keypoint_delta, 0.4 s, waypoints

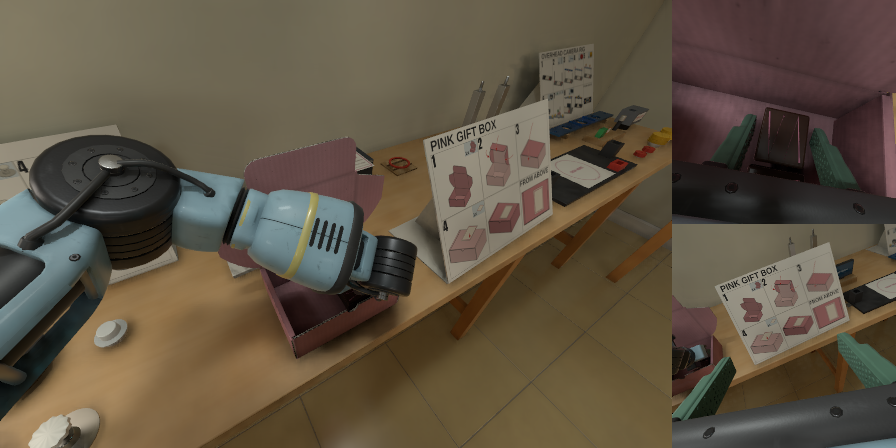R 448 145 144, -23 42 88, 97 0 26, 110. L 6 448 344, -32 76 56, 87 0 50, 59. Base. Head 0 43. Camera 475, 0 68 73, 100 0 0

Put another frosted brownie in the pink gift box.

R500500500500501500500501500 L500460500500500500500500500 B500500500 E499500
